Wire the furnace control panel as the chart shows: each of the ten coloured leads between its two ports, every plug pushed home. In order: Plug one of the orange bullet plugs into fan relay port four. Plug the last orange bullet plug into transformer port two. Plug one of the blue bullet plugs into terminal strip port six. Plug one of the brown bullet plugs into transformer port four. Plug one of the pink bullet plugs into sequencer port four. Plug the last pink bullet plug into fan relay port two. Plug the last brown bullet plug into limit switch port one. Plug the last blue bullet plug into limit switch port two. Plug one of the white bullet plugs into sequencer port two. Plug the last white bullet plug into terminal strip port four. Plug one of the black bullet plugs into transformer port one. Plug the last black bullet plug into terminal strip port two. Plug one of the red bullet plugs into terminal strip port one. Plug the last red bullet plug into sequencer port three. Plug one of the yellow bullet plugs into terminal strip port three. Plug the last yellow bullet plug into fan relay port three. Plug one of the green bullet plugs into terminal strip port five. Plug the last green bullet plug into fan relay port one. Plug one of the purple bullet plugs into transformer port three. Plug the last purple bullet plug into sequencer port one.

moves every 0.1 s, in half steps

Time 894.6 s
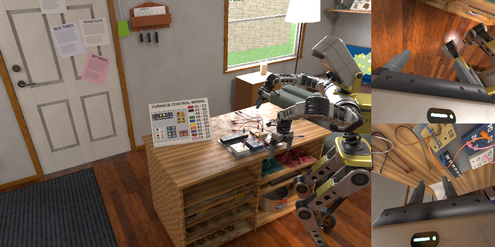C527 R615691684457590507494505400043e703655711 L620705559500600500588500547110e628612498

R440492554507532532500e494498499
R438486558507532536500e497502499
R436482559508532541500e493508497
R436476559507530543500e491508497
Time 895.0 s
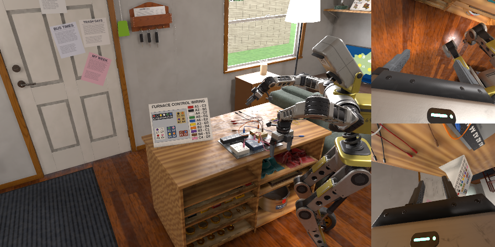C527 R600688698437573526467504406043e702656711 L620705559500600500588500547110e628612498

R437470556506526546500e494504499
R439466552509520549500e493508497
R440462547509514549500e491508497
R445462536508508548500e491508497
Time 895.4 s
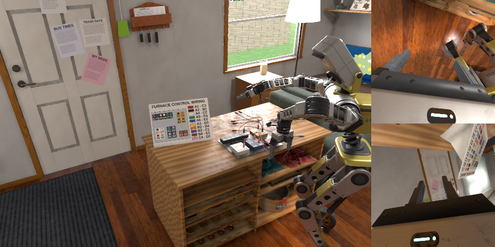C527 R587680709420546538454495411043e700657710 L621705559500600500588500547110e628612498

R449464524508502548500e491508497
R452468510508494545500e491508497
R456474498508486541500e489512495
R462484487508480533500e492512496
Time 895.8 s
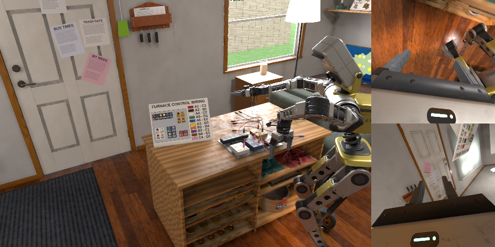C527 R577674710408517534463486408043e697659709 L620705559500600500588500547110e628612498

R468498473507474524500e492510496
R472510465507470517500e492510496
R478526459507468510500e489512495
R484540458507468500500e492510496
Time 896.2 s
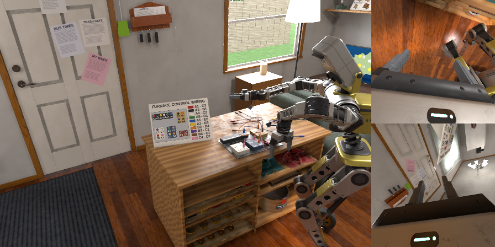C527 R571678702401506513486487402043e695661708 L621705559500600500588500547110e628612498

R489554457507468493500e489510495
R496564462506470487500e491504497
R501576466506474479500e492506496
R508580473506478477500e492508496
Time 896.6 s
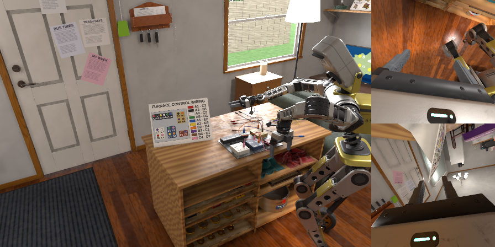C527 R570690695401515495504492400043e694663707 L620705559500600500588500547110e628612498

R513586480507480474500e492508496
R518586491507484471500
R521580498507488471500
R521576503508492473500e495504496
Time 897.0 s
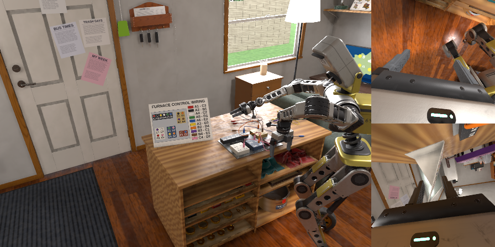C527 R575711692409537484516496401043e692664707 L621705559500600500588500547110e628612498

R522568507508496476500e493504497
R522560512506498477500e496504498
R520550513507500478500e499502498
R516540513506500484500e496502498
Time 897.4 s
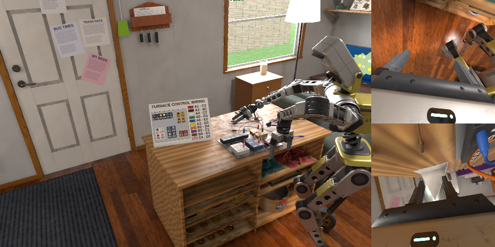C527 R579723695416553485516499401043e691665706 L621705559500600500588500547110e628612498

R512532511506500487500e496502498
R510522508
R505512504502502496500
hold
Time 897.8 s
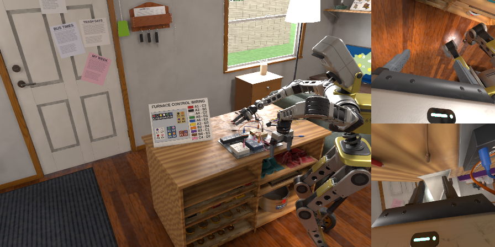C527 R581727696419557487516500401043e691666706 L620705559500600500588500547110e628612498

hold
R500500500
hold
R500506500500500500487
R498526501
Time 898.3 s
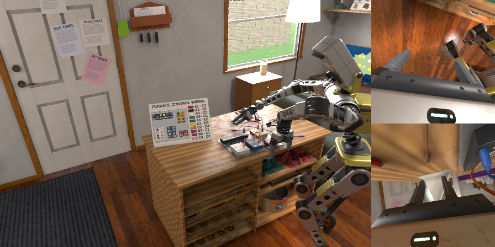C527 R581728696419557487516500401031e691666706 L621705559500600500588500547110e628612498

R497546502500502500500
R497556502499504498500
R497550502500504500500
R499540503
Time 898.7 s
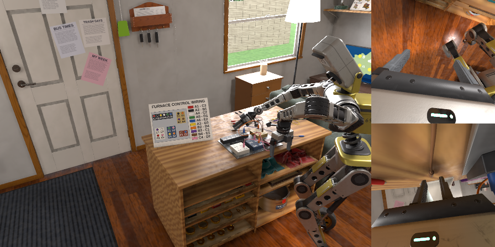C527 R580739697419557489513500401030e689673702 L620705559500600500588500547110e628612498

R499528503
R500516500
R500506500
hold
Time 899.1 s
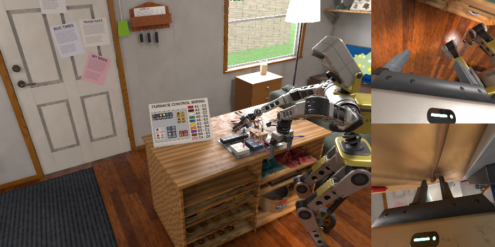C527 R580742697419557489513500401030e689677700 L620705559500600500588500547110e628612498

hold
R500500500500502500469
hold
R500500500500500500500
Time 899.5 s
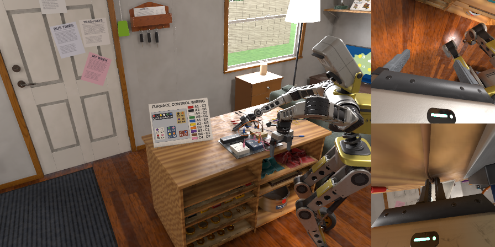C527 R580742697419557490513500401011e688676701 L620705559500600500588500547110e628612498

hold
R500500500
hold
hold
R500468500
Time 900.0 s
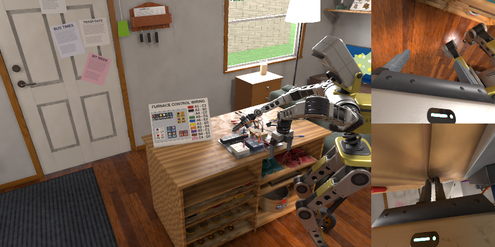C527 R580742697419557489513500401011e688677700 L620705559500600500588500547110e628612498

R500434500
R501410502501498497500
R502406499501494490500
R502412499502486482500
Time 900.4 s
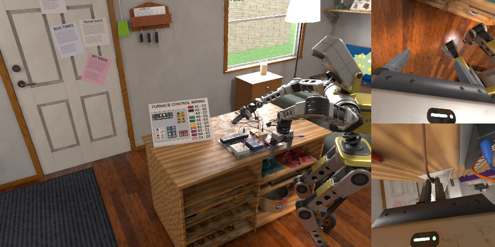C527 R580725697421560489514500401011e690663706 L620705559500600500588500547110e628612498

R503422493505478475500
R503428491506474472500
R506430491507474471500
R509430489508474473500
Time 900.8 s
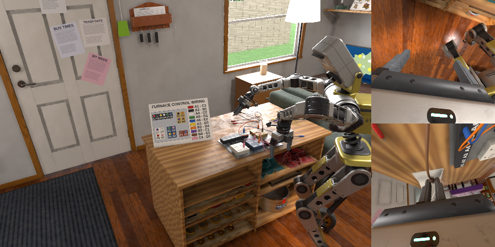C527 R581707695439576478534500406010e687655706 L620705559500600500588500547110e628612498

R513432487510474472500
R520438480512474471500
R526446471513474472500
R536462460514476474500
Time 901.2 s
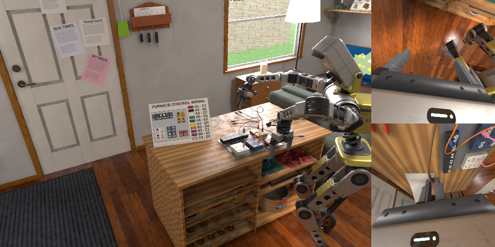C527 R586694690460588476551500414010e681646704 L620705559500600500588500547110e628612498

R542476455515476476500
R546488450517476475500e487472492
R548496449517474475500e486472490
R547500447518474476500
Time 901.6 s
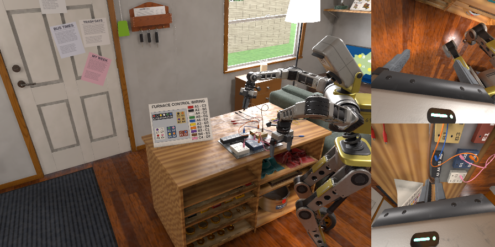C527 R596692680481597483566500425010e678640702 L621705559500600500588500547110e628612499

R547500447519474478500
R548500449522476478500
R548500449523476480500
R548500449523476480500
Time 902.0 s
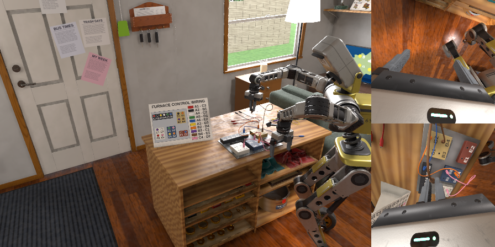C527 R607692669497600497579500439010e675636700 L620705559500600500588500547110e628612498

R547500447524474482500
R547500447524474482500
R548500449523476485500
R548502449524476486500
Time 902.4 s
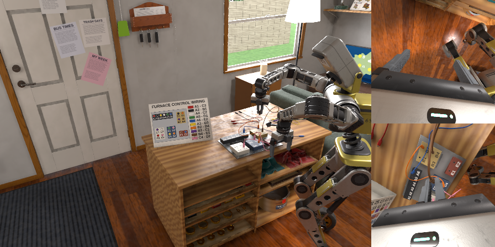C527 R617692658508598516589500454010e669633695 L620705559500600500588500547110e628612498

R548508449527476487500
R545518451527476487500e461486459
R541530456527474490500
R530546466527474490500
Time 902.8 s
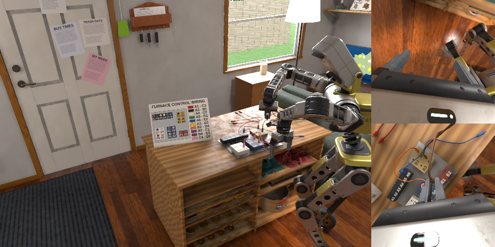C527 R627697648511592538596500472010e661630686 L620705559500600500588500547110e628612498

R521560477528476491500
R512568485527476494500
R509574492524478496500
R504584495515486497500
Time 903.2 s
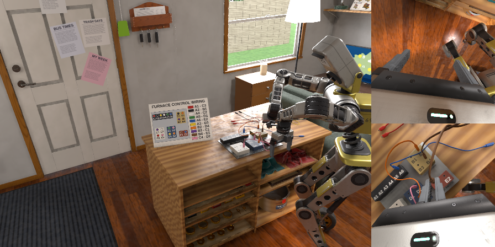C527 R629712645507582556599499489010e653637676 L621705559500600500588500547110e628612499

R501590497
R500574500
R500548500
R500528500
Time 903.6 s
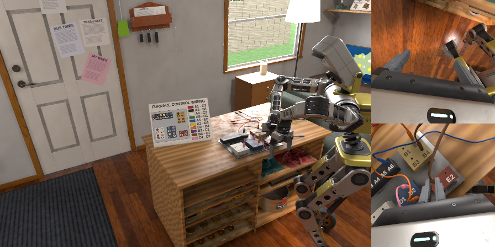C527 R629726645507582557599499489010e650646672 L621705559500600500588500547110e628612498

R502516499
R500508500
R500504500
hold
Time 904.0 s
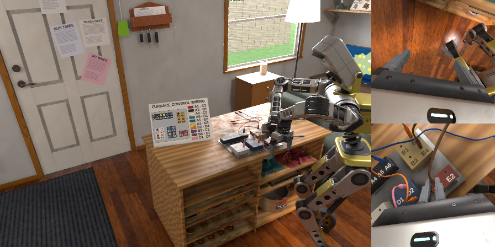C527 R629728645506582557599499489010e650648672 L620705559500600500588500547110e628612498

hold
hold
R499504498
R497510499
R497514499
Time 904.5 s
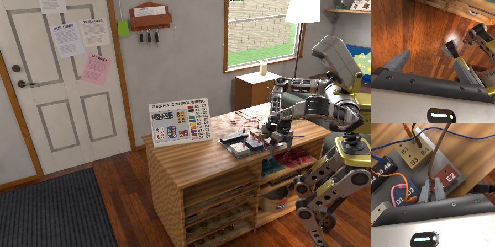C527 R629729645507582557599499489010e650648671 L620705559500600500588500547110e628612498

R500514500
R502518499
R501522497
R500526500
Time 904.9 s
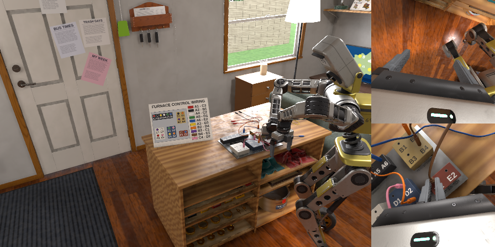C527 R629732645507581558599500489010e649650670 L621705559500600500588500547110e628612498

R500532500
hold
hold
R500518500
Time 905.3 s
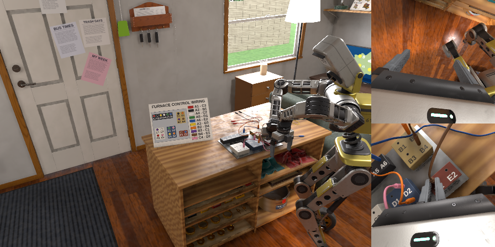C527 R629732645507580559599500489010e649651669 L621705559500600500588500547110e628612499

R500510500
R500508500
hold
hold
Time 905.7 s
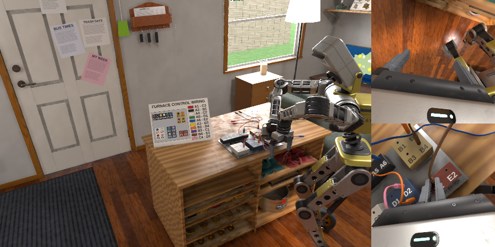C527 R629732645507581558599500489010e649651670 L621705559500600500588500547110e628612498

hold
hold
R500500500500500500500
hold
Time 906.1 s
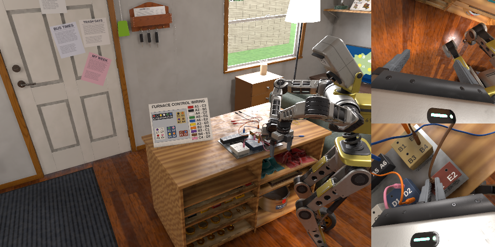C527 R629732645507581558599500489010e649651670 L620705559500600500588500547110e628612498

hold
hold
R500500500500500500515
R500500500500500500509
hold
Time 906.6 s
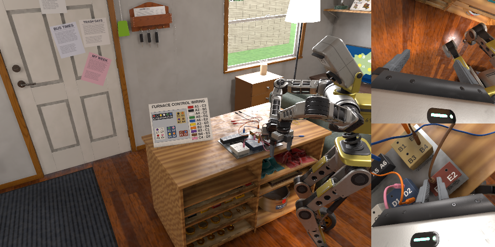C527 R629732645507581558599500489019e649651670 L620705559500600500588500547110e628612498

hold
hold
R499476491497500499500
R498440479
R496412472
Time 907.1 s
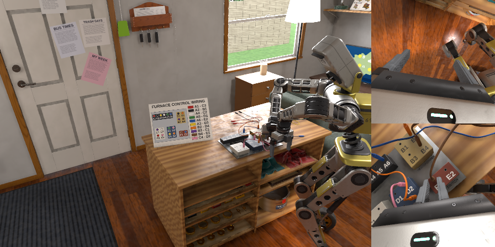C527 R629729643507582557599499489019e649647670 L620705559500600500588500547110e628612498

R497400471e497436488
R501402476496494501500e506420498
R505410482487488502500e518426512
R511424491481480500500
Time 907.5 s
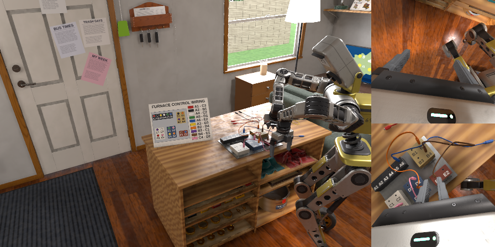C527 R629706637503585553600500494019e651632671 L620705559500600500588500547110e628612498

R516434502476476499500
R527448511473474499500
R541462518472472497500
R551474524473472496500
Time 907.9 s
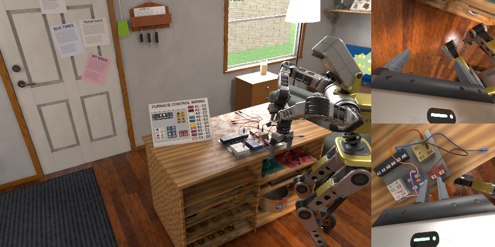C527 R635694639495593536599500514019e662626685 L620705559500600500588500547110e628612498

R555484526475474495500
R556494527474474493500
R558498526475472490500
R559502528475472488500
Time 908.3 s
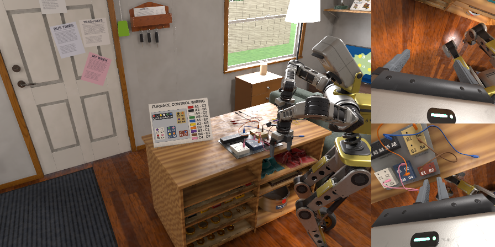C527 R647692645494599516594500534019e680629701 L620705559500600500588500547110e628612498

R559502528475474488500
R559500528475474488500
R558500526477472487500
R558500526478472485500
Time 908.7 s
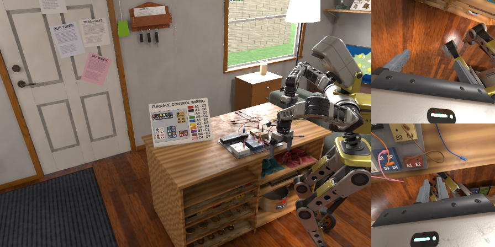C527 R660692651502600497585500553019e701636711 L621705559500600500588500547110e628612498

R558500526477472484500
R559500528479472483500
R559502528481472482500
R558502526481472479500
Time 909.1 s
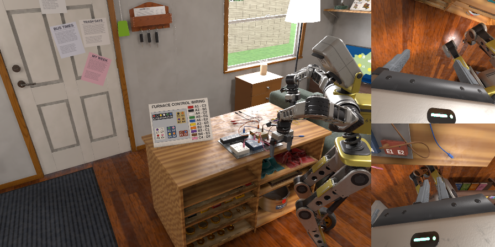C527 R673692657516597483572500569019e719642713 L621705559500600500588500547110e628612498

R556504527481472479500
R555514526483472478500
R553526525484472479500
R545538521485472477500
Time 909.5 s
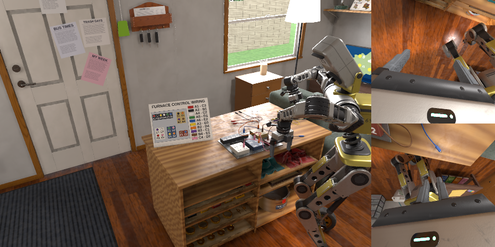C527 R684695663536590476556500583019e727645712 L620705559500600500588500547110e628612498

R535548517486472476500
R525556512489472476500
R517560508489472476538e444506506
R511562505491472475500e428506504
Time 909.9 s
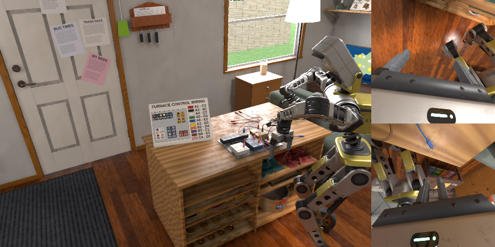C527 R691706666557579477538500593022e720647713 L621705559500600500588500547110e628612498

R508564504492474474500e421512500
R508564504493474476500
R508564504493472476500
R507560503495474477500
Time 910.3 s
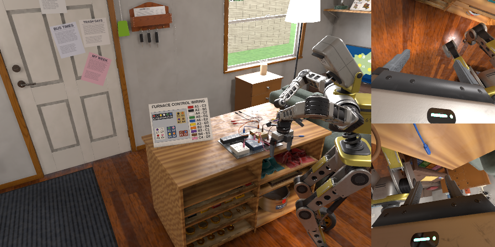C527 R692720667575565486518500598057e703651712 L621705559500600500588500547110e628612499

R503556501498480482500
R503542501499488488500
R500528500
R500516500
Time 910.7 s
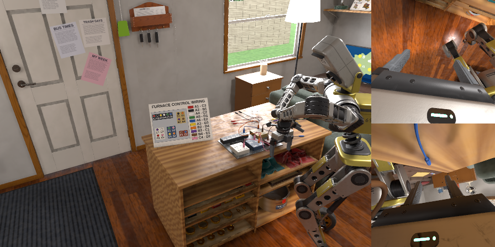C527 R693730667582557494508500600057e693657708 L620705559500600500588500547110e628612499

R500508500
hold
hold
R502518499500500500467
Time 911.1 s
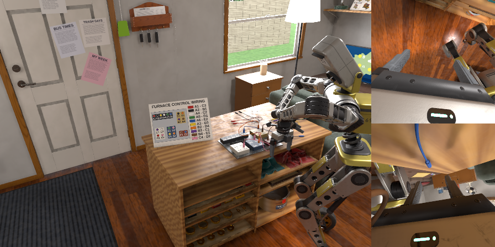C527 R693731667582557494508500600057e693658708 L620705559500600500588500547110e628612499

R503536498
R503542498
R503538498e486512493
R503530498
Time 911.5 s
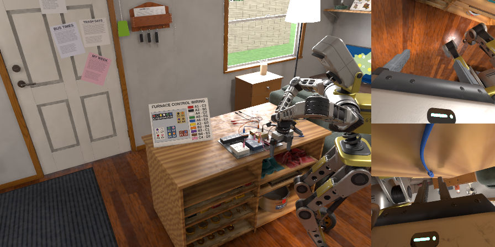C527 R694739666582557494508500600024e690661707 L620705559500600500588500547110e628612498

R499520498
R500512500
R500506500
R500502500
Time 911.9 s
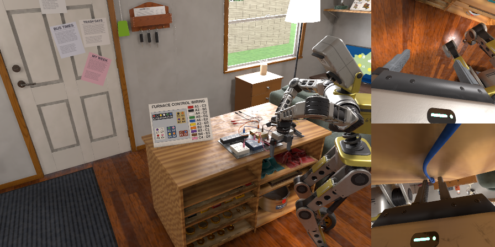C527 R694742666582557493508500600024e689663706 L620705559500600500588500547110e628612498

hold
R500500500500502500475
hold
hold
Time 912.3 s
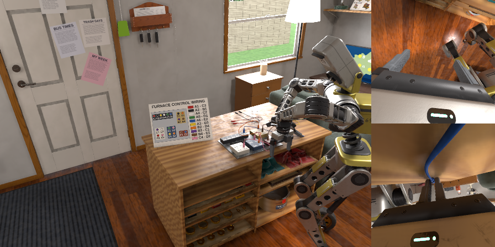C527 R694742666582557493509500600010e689663706 L620705559500600500588500547110e628612498

hold
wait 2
R500476500501504509500
R497454499503510515500
R494446499504516524500
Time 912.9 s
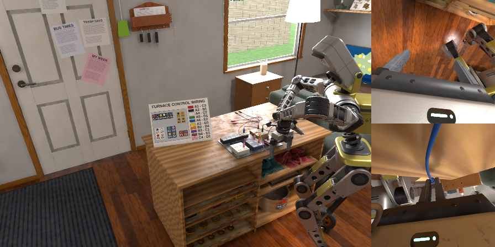C527 R693736666576564490514500599010e694659709 L621705559500600500588500547110e628612498

R492450498504518528500
R491452497505520530500
R491452497507522529500
R485454496509522528500
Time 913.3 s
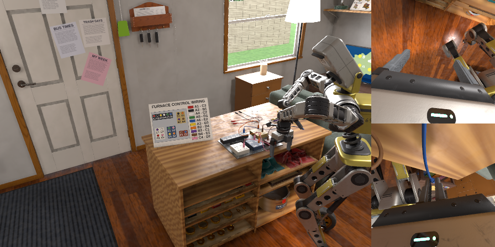C527 R691725665558580483529500596010e711651713 L620705559500600500588500547110e628612498

R476458492512522528500
R467468490512522528500
R461476488512520528500
R455486487513520527500
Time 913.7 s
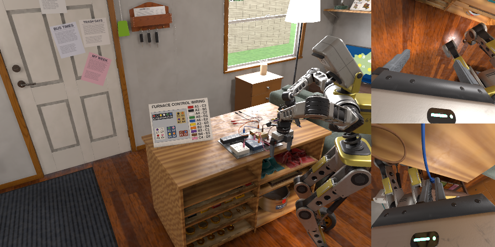C527 R685719663539590482542500591010e720648713 L621705559500600500588500547110e628612498

R452492486516522528500
R452498486516522528500
R452500486516520528500
R452500486518520527500
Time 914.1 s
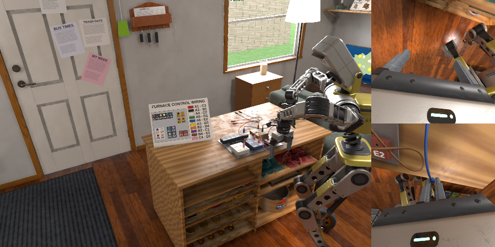C527 R675718660517598489556499583010e718648713 L621705559500600500588500547110e628612498

R452500486518522524500e460494500
R451500484518522524500e448492498
R452500486521522524500
R452500486523522523500
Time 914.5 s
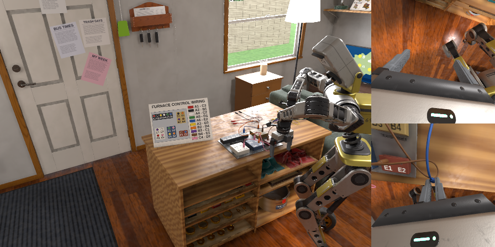C527 R663718657496600505571499571010e707647713 L621705559500600500588500547110e628612499

R452500486523520521500
R452500486523520521500
R452500486525522520500
R452500486525522520500
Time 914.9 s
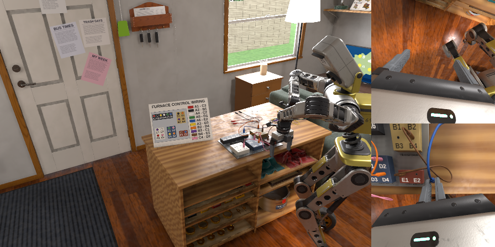C527 R653718653484596524581499559010e688648707 L621705559500600500588500547110e628612499

R451500484527522518500
R454500485527522516500
R454502485527520516500
R459514489523518513500e429506439
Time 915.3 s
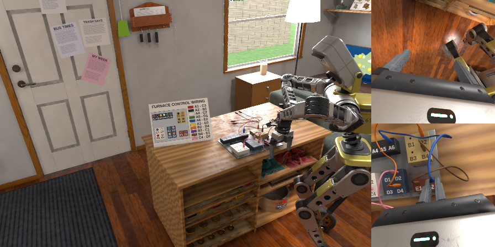C527 R643719650478586545589499545010e669651695 L620705559500600500588500547110e628612499

R470528491521516510500e437500441
R482534495e463504462
R494534499504502502500e488516486
R500524500
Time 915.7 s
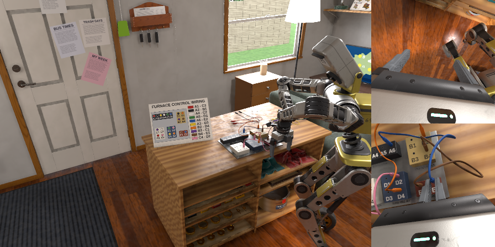C527 R639726649477582553592500540010e660653687 L621705559500600500588500547110e628612498

R502516499
hold
R500504500
hold
